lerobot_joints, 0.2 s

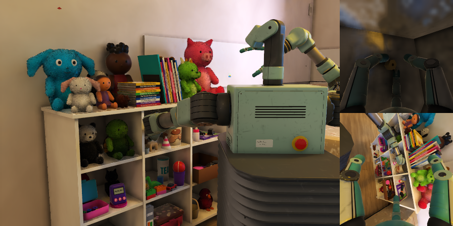R joints 96 31 -42 99 -94 96 -148, 439 -18 674, 6 85 -52, 92 15 35, 142, tips 0 -82 147, 71 41 147, -71 41 147. L joints 69 38 -71 59 53 -113 -46, 648 550 265, 19 82 -54, 12 53 84, 40, tips 0 28 147, 24 -14 147, -24 -14 147. Torso joints 27. Camera -971 277 657, 99 6 -14, 6 -100 -1
{"right_j1.pos": 96.4, "right_j2.pos": 31.2, "right_j3.pos": -42.4, "right_j4.pos": 99.2, "right_j5.pos": -93.8, "right_j6.pos": 95.6, "right_j7.pos": -148.2, "right_grip.pos": 100, "right_thumb_x.pos": 0.0, "right_thumb_y.pos": -81.8, "right_thumb_z.pos": 146.7, "right_index_x.pos": 70.7, "right_index_y.pos": 40.8, "right_index_z.pos": 146.7, "right_middle_x.pos": -70.7, "right_middle_y.pos": 40.8, "right_middle_z.pos": 146.7, "left_j1.pos": 68.8, "left_j2.pos": 38.0, "left_j3.pos": -71.2, "left_j4.pos": 59.0, "left_j5.pos": 53.0, "left_j6.pos": -112.7, "left_j7.pos": -46.3, "left_grip.pos": 28, "left_thumb_x.pos": 0.0, "left_thumb_y.pos": 27.8, "left_thumb_z.pos": 146.6, "left_index_x.pos": 24.1, "left_index_y.pos": -13.8, "left_index_z.pos": 146.7, "left_middle_x.pos": -24.1, "left_middle_y.pos": -13.9, "left_middle_z.pos": 146.9, "t1.pos": 26.9}

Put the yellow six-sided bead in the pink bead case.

{"right_j1.pos": 96.4, "right_j2.pos": 31.2, "right_j3.pos": -42.4, "right_j4.pos": 99.2, "right_j5.pos": -93.8, "right_j6.pos": 95.6, "right_j7.pos": -148.2, "right_grip.pos": 100, "right_thumb_x.pos": 0.0, "right_thumb_y.pos": -81.8, "right_thumb_z.pos": 146.7, "right_index_x.pos": 70.7, "right_index_y.pos": 40.8, "right_index_z.pos": 146.8, "right_middle_x.pos": -70.7, "right_middle_y.pos": 40.8, "right_middle_z.pos": 146.8, "left_j1.pos": 68.8, "left_j2.pos": 37.5, "left_j3.pos": -71.1, "left_j4.pos": 58.2, "left_j5.pos": 53.2, "left_j6.pos": -113.2, "left_j7.pos": -46.0, "left_grip.pos": 28, "left_thumb_x.pos": 0.0, "left_thumb_y.pos": 27.5, "left_thumb_z.pos": 146.7, "left_index_x.pos": 24.3, "left_index_y.pos": -14.4, "left_index_z.pos": 146.9, "left_middle_x.pos": -24.3, "left_middle_y.pos": -13.7, "left_middle_z.pos": 147.2, "t1.pos": 26.9}
